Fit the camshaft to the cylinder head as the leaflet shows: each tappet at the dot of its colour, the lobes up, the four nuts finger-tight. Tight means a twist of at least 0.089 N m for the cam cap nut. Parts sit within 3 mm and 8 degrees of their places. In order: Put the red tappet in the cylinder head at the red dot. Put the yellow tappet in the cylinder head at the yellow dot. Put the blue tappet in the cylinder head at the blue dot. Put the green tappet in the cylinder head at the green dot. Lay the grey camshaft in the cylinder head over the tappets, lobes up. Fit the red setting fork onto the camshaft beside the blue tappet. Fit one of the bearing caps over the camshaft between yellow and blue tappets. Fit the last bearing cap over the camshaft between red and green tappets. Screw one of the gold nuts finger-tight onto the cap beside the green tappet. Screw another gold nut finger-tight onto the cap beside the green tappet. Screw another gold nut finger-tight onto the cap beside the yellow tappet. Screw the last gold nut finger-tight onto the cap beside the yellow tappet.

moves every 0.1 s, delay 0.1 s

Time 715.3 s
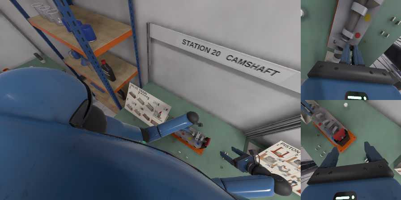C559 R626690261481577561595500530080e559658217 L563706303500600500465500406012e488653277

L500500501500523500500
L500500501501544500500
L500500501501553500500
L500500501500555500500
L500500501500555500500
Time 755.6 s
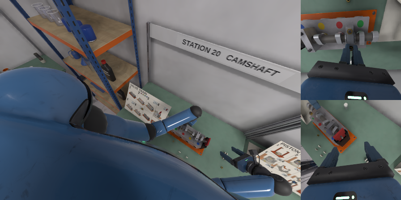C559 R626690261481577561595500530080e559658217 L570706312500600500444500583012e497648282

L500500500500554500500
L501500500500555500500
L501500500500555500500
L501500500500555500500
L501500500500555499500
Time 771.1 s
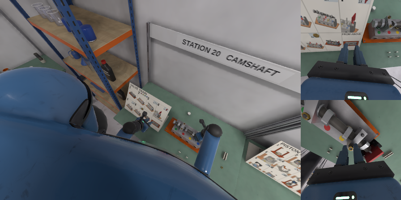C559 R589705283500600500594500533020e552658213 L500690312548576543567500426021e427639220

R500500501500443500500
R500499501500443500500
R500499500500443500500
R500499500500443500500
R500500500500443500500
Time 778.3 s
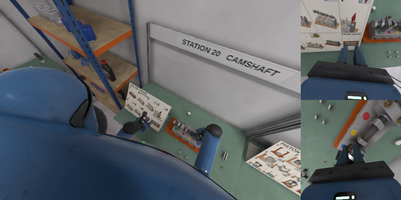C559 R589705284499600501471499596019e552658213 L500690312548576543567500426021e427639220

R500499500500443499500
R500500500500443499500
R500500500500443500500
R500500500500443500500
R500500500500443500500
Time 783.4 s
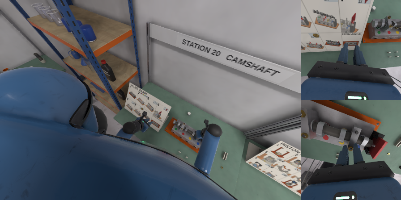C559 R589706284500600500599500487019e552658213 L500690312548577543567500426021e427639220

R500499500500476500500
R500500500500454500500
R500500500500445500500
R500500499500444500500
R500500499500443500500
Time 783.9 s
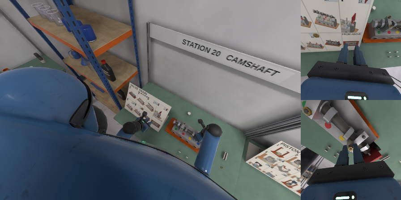C559 R589706284500600500590500543019e553658214 L500690312548576543567500426021e427639220

R500500500500443500500
R500500500500443500500
R500500500500443500500
R500500500500443500500
R500499500500443500500
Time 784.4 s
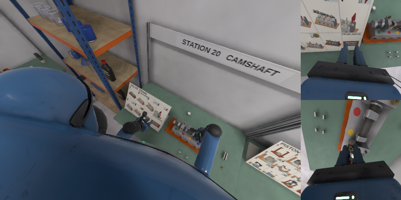C559 R589706283500600500514500599019e552658213 L500690312548576543567500426021e427639220

R500499500500443500500
R500500500500443500500
R500500500500443500500
R500500500500443500500
R500500500500443500500
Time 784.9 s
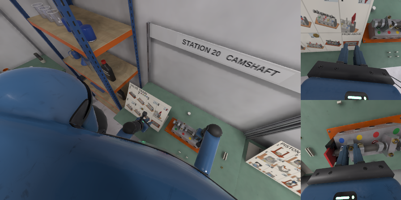C559 R589706283500600501413499549019e552658213 L500690312548576543567500426021e427639220

R500500500500443500500
R500500500500443500500
R500500500500443499500
R500499500500443499500
R500499500500443500500
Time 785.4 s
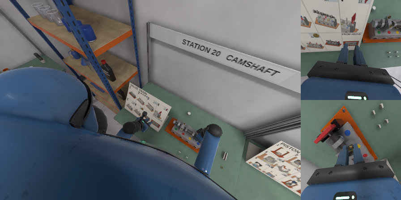C559 R589706283500600500416500446019e552658213 L500690312548576543567500426021e427639220

R500500500500443500500
R500500500500443500500
R500500500500443500500
R500500500500447500500
R500500500500467500500
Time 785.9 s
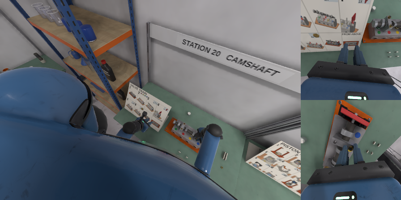C559 R589706284499600500510500400019e552658213 L500690312548576543567500426021e427639220

hold
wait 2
R500499500500500500481
hold
R500500500
hold
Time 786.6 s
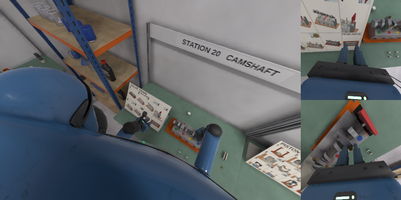C559 R589705284499600500538500408019e553658214 L500690312548576543567500426021e427639220

hold
hold
R500500500500512500500
R500500500500533500500
R500500500500548500500
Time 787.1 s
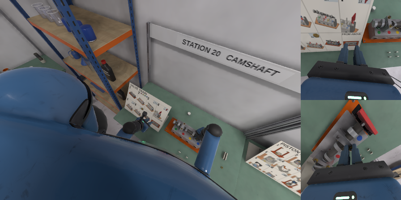C559 R589706284499600500531500405012e553658214 L500690312548576543567500426021e427639220

R500500500500552500500
R500500500500552500500
R500500500500553500500
R500500500500553500500
R500500500500553500500
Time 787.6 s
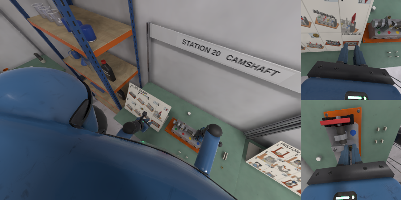C559 R589706283499600500440500420012e552658213 L500690312548576543567500426021e427639220

R500500501500553500500
R500500501500552500500
R500500501500552500500
R500500501500553500500
R500500501500553500500
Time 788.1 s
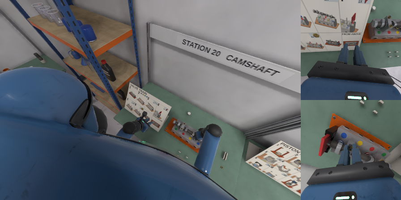C559 R589706284500600500400500508012e552658213 L500690312548576543567500426021e427639220

R500500501500552500500
R501500501500552500500
R501500501500553500500
R501500500501553500500
R501500500501552500500
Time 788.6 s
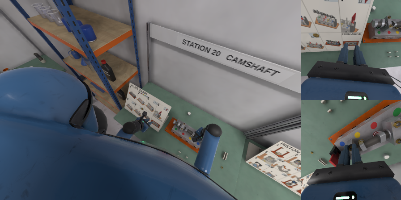C559 R589706284500600500454500589012e553658214 L500690312548576543567500426021e428639220

R501500500500553500500
R501500500500553500500
R501500500500552500500
R501500500500553500500
R501500500500553500500
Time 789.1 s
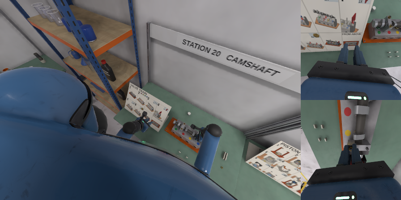C559 R589706284500600500550500586012e553658213 L500690312548576543567500426021e428639220

R501500500500552500500
R501500500500552500500
R501500499500553500500
R501500499500541500510
R500500499500519500507
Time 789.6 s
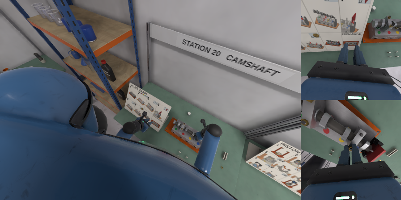C559 R589706284500600500600500503012e553658213 L500690312548576543567500426021e428639220

hold
hold
hold
R500500500
R500500501500487500500
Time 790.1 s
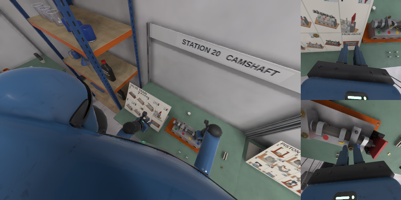C559 R589706283500600501599500486019e552658213 L500690312548576543567500426021e427639220

R500500501500464500500
R500499500500448500500
R500499500500443500500
R500499500500443499500
R500500500500443500500
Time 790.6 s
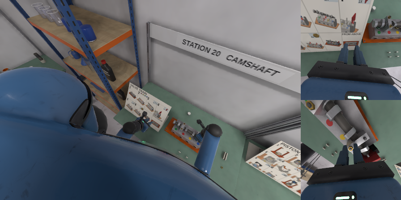C559 R589706284500600500585500553019e552658213 L500690312548577543567500426021e427639220

R500500499500443500500
R500499500500443500500
R500499500500443500500
R500500500500443500500
R500500500500444500500
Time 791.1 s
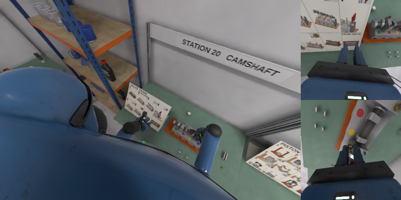C559 R589705284500600500492500600019e552658213 L500690312548576543567500426021e427639220

R500500500500443500500
R500500500500443500500
R500500500500443500500
R500499500500443500500
R500499500500443500500
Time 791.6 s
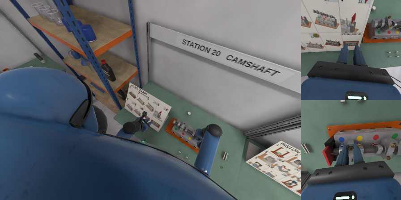C559 R589706284499600500408499539019e552658213 L500690312548576543567500426021e427639220

R500500500500443499500
R500500500500443499500
R500500500500443500500
R500500500500443500500
R500500500500443500500
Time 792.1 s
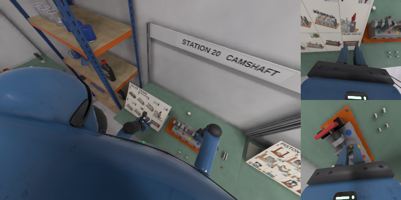C559 R589706284500600500423500437019e552658213 L500690312548576543567500426021e427639220

R500500500500443500500
R500500500500444500500
R500499500500443500500
R500499500500456500481
R500500500500479500500
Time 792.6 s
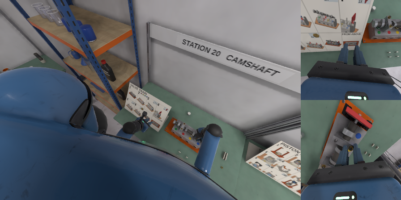C559 R589706284500600500520500402019e553658214 L500690312548576543567500426021e427639220

hold
hold
hold
hold
R500500500500513500500
R500500500500535500500
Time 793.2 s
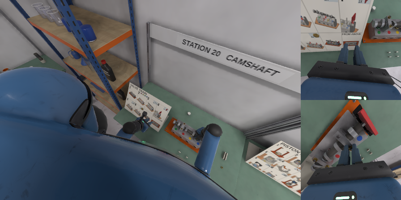C559 R589706284500600500538500407012e553658214 L500690312548576543567500426021e427639220

R500500500500550500500
R500500500500554500500
R500500500500555500500
R500500500500555500500
R500500500500555500500
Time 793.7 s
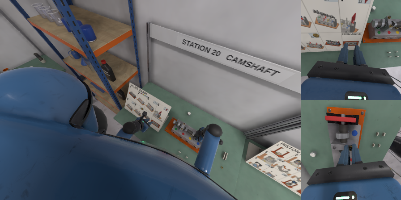C559 R589706284499600500453500412012e552658214 L500690312548576543567500426021e427639220

R500500500500555500500
R500500501500555500500
R500500501500555500500
R500500501500555500500
R500500501500555500500
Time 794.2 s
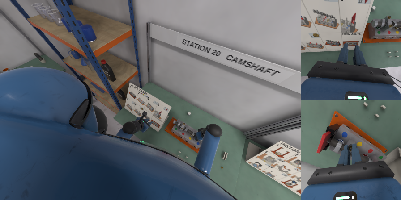C559 R589706284500600500400500497012e552658214 L500690312548576543567500426021e427639220

R500500501500555500500
R501500501500555500500
R501500501500555500500
R501500501500555500500
R501500500500555500500
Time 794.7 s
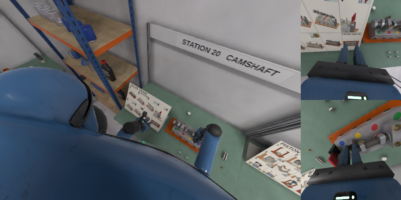C559 R589706284500600500448500585012e553658214 L500690312548576543567500426021e428639220

R501500500500555500500
R501500500500556500500
R501500500500555499500
R501500500500549499500
R501500500500538500500
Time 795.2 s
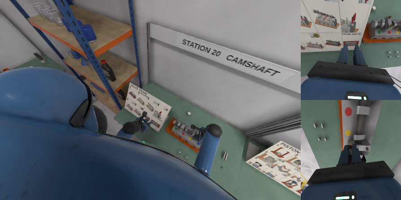C559 R589706284500600500549500587012e553658213 L500690312548576543567500426021e428639220

R501500500500532500500
R501500500500530500500
R501500500500523499500
R500500500500512499500
hold
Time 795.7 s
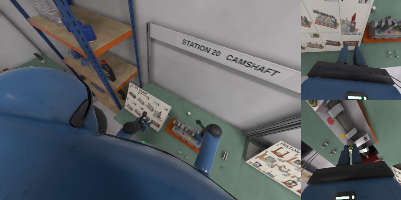C559 R589706284500600500589500546013e552658214 L500690312548576543567500426021e427639220

hold
R500500500500501500510
R500500500500501500508
hold
hold
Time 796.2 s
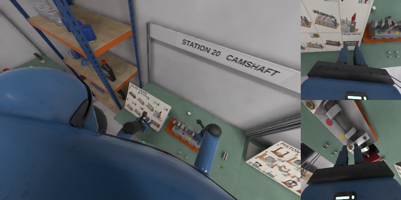C559 R589706283500600500590500543023e552658213 L500690312548576543567500426021e427639220

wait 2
R500499500
R500493500501499500500
R501484500501497500500
R504474497502490499500
R508469494504483497500
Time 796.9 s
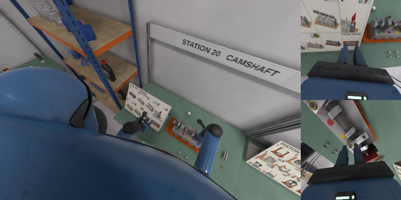C559 R589702283500600501590499545021e552658213 L500690312548576543567500426021e427639220

R515475488505479495500
R522485481504476494506
R530501474502470492500
R536514470501464490500
R536522468498461490500
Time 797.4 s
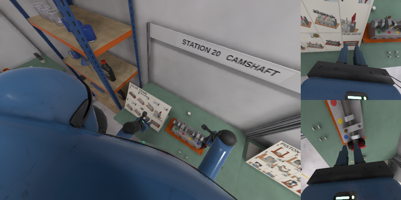C559 R599693275508599510562487578021e548658209 L500690312548576543567500426021e428639220

R534526468496460490500
R533528469493460491500
R532529469491460494500
R532529469490460497500
R533531467489460500500
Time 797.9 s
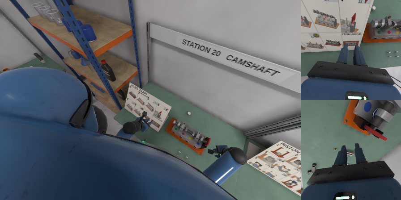C559 R618706258514598511489490599027e543657209 L500690312548576543567500426021e428639220

R533532466489459503500
R531532467491462505500
R529532470493467506500
R521528478496478505500
R512522487498488503500
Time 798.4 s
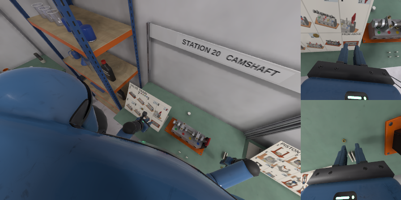C559 R635724240503600502426501567027e556658217 L500690312548576543567500426021e427639220

R505513495499495501500
hold
R500500500499500500500
hold
hold
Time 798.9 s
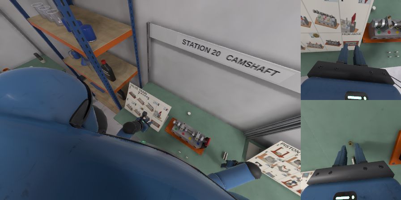C559 R638730237500600500419500559027e562658218 L500690312548576543567500426021e428639220

R500509499500503500500
R500519498500505500500
R500520499500504499500
R500515500
R499508500
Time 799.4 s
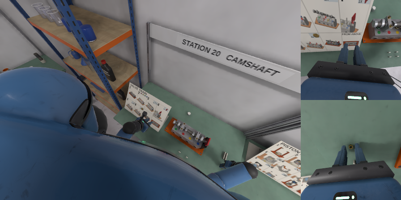C559 R638737236500600500422500563027e563658218 L500690312548577543567500426021e427639220

hold
hold
R500500500500500500473
hold
hold
hold
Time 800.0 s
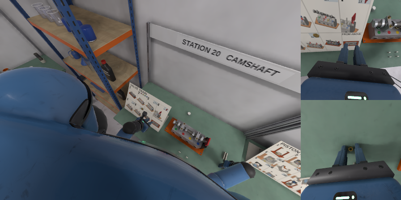C559 R638739236500600500422500563027e563658219 L500690312548576543567500426021e427639220

hold
hold
hold
hold
R500491499500497500500
R500480500501492499500
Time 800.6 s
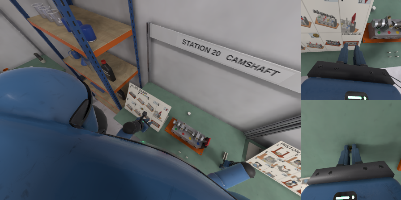C559 R638738236500600500422500563012e563658218 L500690312548576543567500426021e427639220

R500467502501482496500
R499455504500470493500
R496448508499460492500
R493446513498453491500
R489449519497450491500
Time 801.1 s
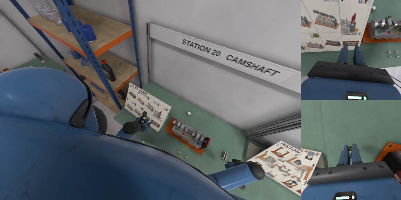C559 R637716239511599503402510515012e555658217 L500690312548576543567500426021e427639220

R484455526496450492500
R479465532496450494500
R474475537495449495500
R471485542495448497500
R468493544494448499500
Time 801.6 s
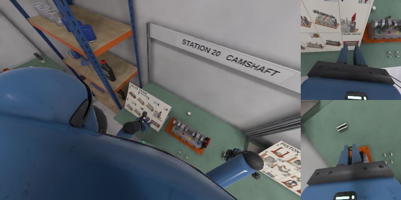C559 R626696255518598509434519427012e547658213 L500690312548576543567500426021e427639220

R467498544493449500500
R466501544493450502500
R465502546492450503500
R465504547492451504500
R467508543492456505500
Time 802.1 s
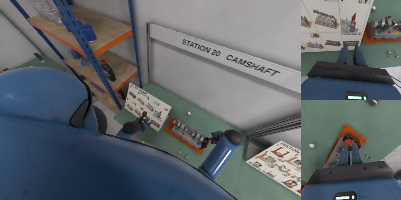C559 R607695280507599507523506403012e553658215 L500690312548576543567500426021e427639220

R470512537493464504500
R480514525496476503500
R490515512499487502500
R496510504500495501500
hold
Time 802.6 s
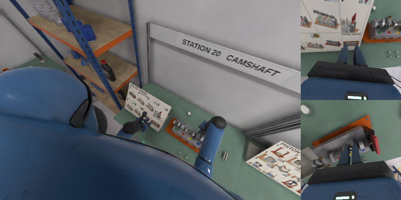C559 R597702293500600500566500424012e559658224 L500690311548577543567500426021e427639220

hold
hold
hold
hold
hold
hold
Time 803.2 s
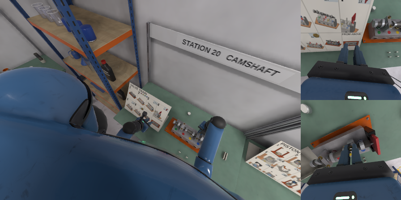C559 R596702294500600500566500425012e559658224 L500690312548577543567500426021e427639220

R500500500
R500502500
R500503500
R500504500
R500504500
R500504500
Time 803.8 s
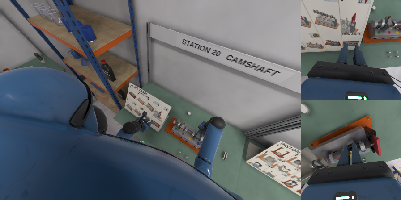C559 R597704294500600500566500425012e558658225 L500690312548576543567500426021e427639220

R500504500
hold
hold
R500500501500523500500
R500501501500547500500
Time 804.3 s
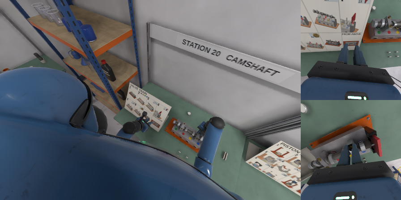C559 R597705294500600500562500421012e559658225 L500690312548576543567500426021e427639220

R501501501500556500500
R501501501500557500500
R501501501500556500500
R501501501500556499500
R501501500500557499500
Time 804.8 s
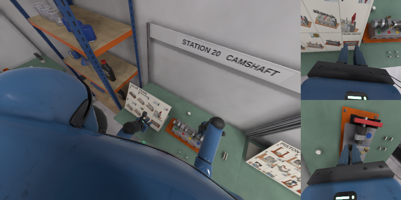C559 R597705294500600500463500407012e559658225 L500690312548576543567500426021e428639220

R501501500500557500500
R501501500500556500500
R501501500500556500500
R501501500500557500500
R501501500500557500500
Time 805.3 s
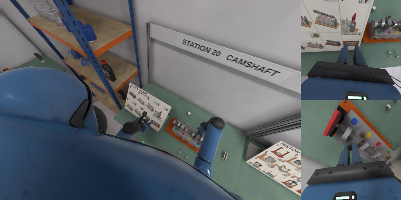C559 R597705294500600500401500489012e559658224 L500690312548576543567500426021e428639220

R501501500500556499500
R501501500500556499500
R501501500500557500500
R501501500500557500500
R501501500500556500500
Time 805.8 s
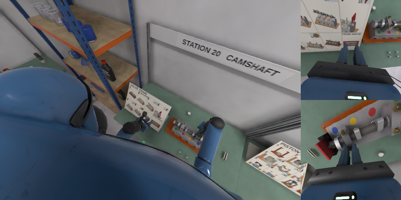C559 R597705294500600500443500582012e559658224 L500690312548576543567500426021e428639220

R500501500500556500500
R500501500500556500500
R500501500500556500500
R500501500500557500500
R500501500500557499500
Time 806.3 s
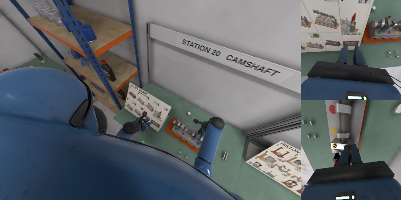C559 R596705294499600500545500590012e558658225 L500690312548576543567500426021e427639220

R500501500500556500500
R500501500500556500500
R500501500500556500500
R500501500500552500510
R500501500500533500507
